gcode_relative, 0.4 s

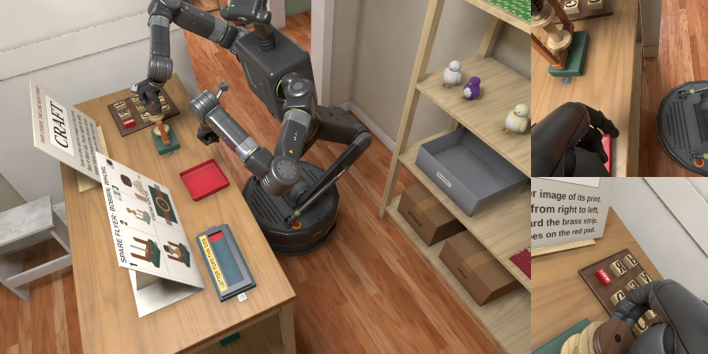R 495 -96 993, 0 1 -100, 38 -92 -1, 36, tips 15 21 124, 24 72 125, 6 71 125, -10 42 56, -22 41 51. L 339 165 949, -39 23 -89, -37 85 38, 52, tips 15 -1 125, 15 -92 126, 6 -44 74, -10 -41 66, -21 -39 59. Base. Camera 630 1116 1852, -27 -60 -75, -87 49 -8

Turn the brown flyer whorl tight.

T1 G91 G1 X0.1 Y0.9 Z0.0 A-0.3 B0.3 C-32.8 S21.0
T1 M100 (thumb) 0.1 2.0 -1.0
T1 M100 (index) -0.8 -0.9 0.0
T1 M100 (middle) 0.0 -1.0 -1.0
T2 G91 G1 X0.4 Y0.2 Z-0.2 A0.0 B0.0 C0.0 S52.3
